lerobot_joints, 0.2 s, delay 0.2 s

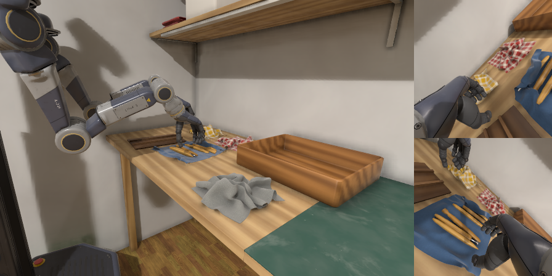R joints -39 25 43 94 -1 -77 -25, 542 -121 824, 3 1 -100, 95 31 4, 59, tips 15 10 124, 21 84 125, 4 84 125, -13 84 122, -28 87 109. L joints 1 34 -12 79 3 -71 7, 627 130 853, 9 -2 -100, -99 9 -9, 32, tips 14 -23 124, 21 -70 125, 4 -70 125, -12 -71 122, -28 -73 109. Torso joints 554. Base. Camera 226 -893 1070, 44 86 -27, 89 -46 1
{"right_j1.pos": -38.5, "right_j2.pos": 25.5, "right_j3.pos": 42.8, "right_j4.pos": 94.1, "right_j5.pos": -1.4, "right_j6.pos": -76.7, "right_j7.pos": -25.3, "right_grip.pos": 61, "right_thumb_x.pos": 14.9, "right_thumb_y.pos": 10.1, "right_thumb_z.pos": 124.2, "right_index_x.pos": 21.0, "right_index_y.pos": 83.8, "right_index_z.pos": 125.2, "right_middle_x.pos": 4.1, "right_middle_y.pos": 83.7, "right_middle_z.pos": 125.5, "right_ring_x.pos": -12.5, "right_ring_y.pos": 84.4, "right_ring_z.pos": 121.9, "right_little_x.pos": -27.7, "right_little_y.pos": 86.8, "right_little_z.pos": 109.4, "left_j1.pos": 1.2, "left_j2.pos": 34.2, "left_j3.pos": -12.5, "left_j4.pos": 79.5, "left_j5.pos": 3.1, "left_j6.pos": -70.6, "left_j7.pos": 6.6, "left_grip.pos": 33, "left_thumb_x.pos": 14.5, "left_thumb_y.pos": -23.3, "left_thumb_z.pos": 124.0, "left_index_x.pos": 21.0, "left_index_y.pos": -70.0, "left_index_z.pos": 125.1, "left_middle_x.pos": 3.8, "left_middle_y.pos": -70.5, "left_middle_z.pos": 125.3, "left_ring_x.pos": -12.4, "left_ring_y.pos": -70.5, "left_ring_z.pos": 121.6, "left_little_x.pos": -27.8, "left_little_y.pos": -72.8, "left_little_z.pos": 109.3, "t1.pos": 553.7, "forward.pos": 0.0, "left.pos": 0.0, "turn_left.pos": 0.0}

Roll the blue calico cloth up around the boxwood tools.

{"right_j1.pos": -44.8, "right_j2.pos": 27.3, "right_j3.pos": 39.8, "right_j4.pos": 88.5, "right_j5.pos": -11.0, "right_j6.pos": -72.3, "right_j7.pos": -11.2, "right_grip.pos": 71, "right_thumb_x.pos": 14.9, "right_thumb_y.pos": 5.3, "right_thumb_z.pos": 124.1, "right_index_x.pos": 21.0, "right_index_y.pos": 88.2, "right_index_z.pos": 125.2, "right_middle_x.pos": 4.1, "right_middle_y.pos": 88.3, "right_middle_z.pos": 125.5, "right_ring_x.pos": -12.5, "right_ring_y.pos": 89.3, "right_ring_z.pos": 121.9, "right_little_x.pos": -26.8, "right_little_y.pos": 89.3, "right_little_z.pos": 109.4, "left_j1.pos": 1.3, "left_j2.pos": 34.2, "left_j3.pos": -12.4, "left_j4.pos": 79.5, "left_j5.pos": 3.1, "left_j6.pos": -70.7, "left_j7.pos": 6.6, "left_grip.pos": 33, "left_thumb_x.pos": 14.6, "left_thumb_y.pos": -23.0, "left_thumb_z.pos": 124.0, "left_index_x.pos": 21.0, "left_index_y.pos": -70.1, "left_index_z.pos": 125.1, "left_middle_x.pos": 3.8, "left_middle_y.pos": -70.5, "left_middle_z.pos": 125.2, "left_ring_x.pos": -12.4, "left_ring_y.pos": -70.6, "left_ring_z.pos": 121.6, "left_little_x.pos": -27.8, "left_little_y.pos": -73.0, "left_little_z.pos": 109.3, "t1.pos": 553.7, "forward.pos": 0.0, "left.pos": 0.0, "turn_left.pos": 0.0}
